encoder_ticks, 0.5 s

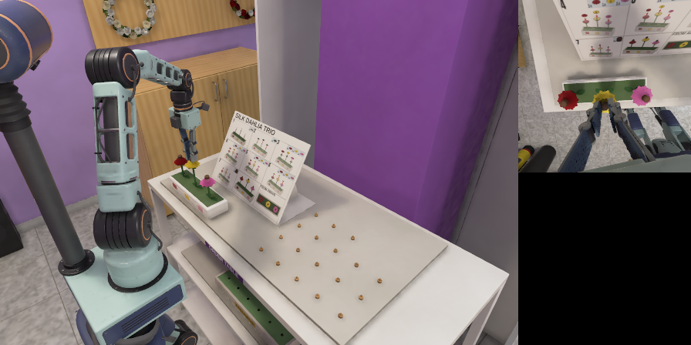R joints -50 22 -12 96 5 63 28, 401 320 202, 0 0 -100, 16 -99 0, 16. Torso joints 372. Base. Camera -136 -698 819, 55 65 -53, 75 -66 -4
1475,2294,1909,3137,2107,2767,2363,16,372,0,0,2048

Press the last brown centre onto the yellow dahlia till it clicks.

1475,2290,1909,3132,2105,2775,2364,7,373,0,0,2048
